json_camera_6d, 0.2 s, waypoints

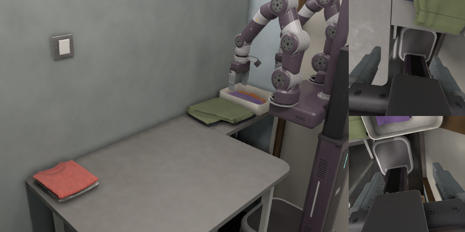R 591 -228 2022, -2 90 43, 70 -29 65, 91. L 316 -154 1819, -4 90 44, 73 -28 62, 92. Base. Camera 1667, 2 -90 -43
{"right": {"position": [0.591, -0.228, 2.022], "rotation": [-0.711, -0.316, 0.628, 0.703, -0.295, 0.647], "gripper": 0.091}, "left": {"position": [0.316, -0.154, 1.819], "rotation": [-0.681, -0.344, 0.647, 0.732, -0.277, 0.623], "gripper": 0.092}, "base": [0.000, 0.000, 0.000]}

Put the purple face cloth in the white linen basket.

{"done": true}
